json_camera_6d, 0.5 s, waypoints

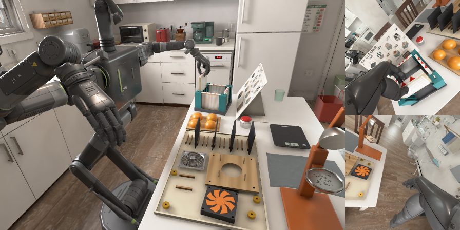R -169 44 556, 6 88 47, 78 26 -57, 96, tips 15 -12 123, 21 106 124, 4 106 125, -13 107 122, -28 104 102. L 213 -281 1476, 4 86 50, -89 -19 41, 10, tips 15 -32 125, 24 -58 125, 6 -57 125, -10 -43 55, -22 -42 51. Base. Camera 1452, -6 -88 -47
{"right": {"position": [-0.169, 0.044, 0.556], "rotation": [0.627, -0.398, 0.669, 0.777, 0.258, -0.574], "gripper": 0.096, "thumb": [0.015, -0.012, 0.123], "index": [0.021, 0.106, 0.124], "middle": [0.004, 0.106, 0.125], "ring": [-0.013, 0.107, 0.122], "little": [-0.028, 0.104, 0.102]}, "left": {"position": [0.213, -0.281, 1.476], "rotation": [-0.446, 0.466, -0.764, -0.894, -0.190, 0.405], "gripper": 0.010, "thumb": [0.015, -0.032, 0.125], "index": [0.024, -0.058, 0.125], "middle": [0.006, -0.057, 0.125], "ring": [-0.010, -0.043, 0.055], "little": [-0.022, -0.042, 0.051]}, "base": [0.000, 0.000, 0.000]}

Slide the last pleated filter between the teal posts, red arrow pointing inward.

{"right": {"position": [-0.169, 0.044, 0.556], "rotation": [0.627, -0.398, 0.669, 0.777, 0.259, -0.574], "gripper": 0.096, "thumb": [0.015, -0.012, 0.123], "index": [0.021, 0.106, 0.124], "middle": [0.004, 0.106, 0.125], "ring": [-0.013, 0.107, 0.122], "little": [-0.028, 0.104, 0.102]}, "left": {"position": [0.218, -0.231, 1.505], "rotation": [-0.447, 0.449, -0.774, -0.894, -0.186, 0.408], "gripper": 0.000, "thumb": [0.015, -0.044, 0.121], "index": [0.023, -0.054, 0.124], "middle": [0.006, -0.050, 0.122], "ring": [-0.010, -0.042, 0.056], "little": [-0.021, -0.042, 0.051]}, "base": [0.000, 0.000, 0.000]}
